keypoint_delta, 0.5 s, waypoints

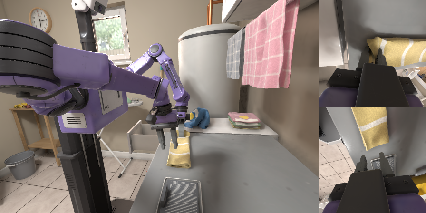R 18 270 480, 13 99 -4, 96 -14 -23, 36. L 97 355 732, -6 96 -27, -22 -28 -94, 21. Base. Camera 1222, -2 25 97, 100 6 0

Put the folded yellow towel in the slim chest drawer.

R501501499499499501499500501 L500505499499498501493494475 B500500500
